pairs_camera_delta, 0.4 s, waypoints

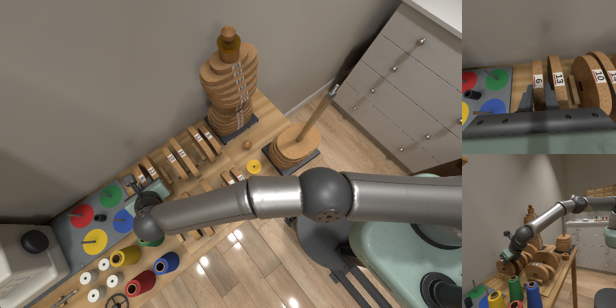R -269 93 669, -41 -28 87, 80 -57 19, 20. Base. Camera 756, -2 -34 -94

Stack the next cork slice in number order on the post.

position x=+0 y=-14 z=-37 rotation rx=+0.3 ry=+0.1 rz=+0.0 grip=-19 | base forward=+0 left=+0 turn_left=+0.0
